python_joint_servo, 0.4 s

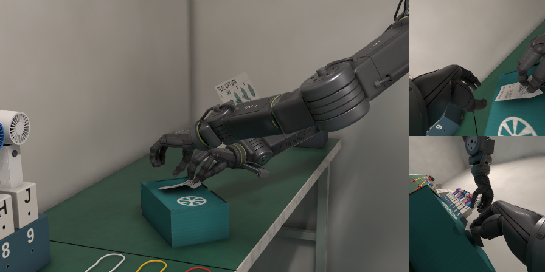R joints 36 5 -61 52 -2 23 24, 583 129 904, 55 59 -59, 21 59 78, 0, tips 11 37 104, 18 42 105, 3 45 106, -11 41 101, -23 40 91. L joints 54 52 -79 93 8 -26 68, 623 210 956, 40 -12 -91, -87 26 -42, 30, tips 12 -18 104, 18 -61 105, 4 -60 106, -11 -61 102, -23 -62 91. Torso joints 829. Base. Camera 166 1533 1369, 26 -93 -24, -96 -27 -1
right.servo_j([0.633, 0.079, -1.062, 0.910, -0.043, 0.395, 0.417])
right.gripper.move(0.000)
right.move_thumb(0.011, 0.037, 0.104)
right.move_index(0.018, 0.042, 0.105)
right.move_middle(0.003, 0.045, 0.106)
right.move_ring(-0.011, 0.041, 0.101)
right.move_little(-0.023, 0.040, 0.091)
left.servo_j([0.941, 0.902, -1.374, 1.619, 0.138, -0.457, 1.195])
left.gripper.move(0.030)
left.move_thumb(0.012, -0.018, 0.104)
left.move_index(0.018, -0.061, 0.105)
left.move_middle(0.004, -0.060, 0.106)
left.move_ring(-0.011, -0.061, 0.102)
left.move_little(-0.023, -0.062, 0.091)
torso.move(0.829)
base.move(0.000, 0.000, 0.000)

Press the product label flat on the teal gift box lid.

right.servo_j([0.634, 0.078, -1.063, 0.907, -0.043, 0.396, 0.418])
right.move_thumb(0.015, 0.041, 0.103)
right.move_index(0.017, 0.038, 0.104)
right.move_middle(0.003, 0.042, 0.104)
left.servo_j([0.938, 0.826, -1.370, 1.547, 0.123, -0.460, 1.192])
left.move_thumb(0.013, -0.018, 0.104)
